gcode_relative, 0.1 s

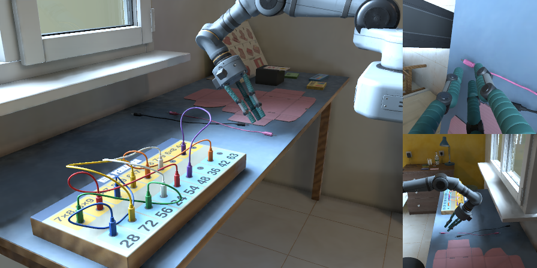R 464 -78 57, -63 10 -77, 52 79 -32, 24. Camera 58 1030 430, 45 -82 -35, -88 -48 0

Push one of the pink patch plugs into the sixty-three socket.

G91 G1 X-1.9 Y1.1 Z-4.1 A0.0 B0.0 C1.0 S24.1
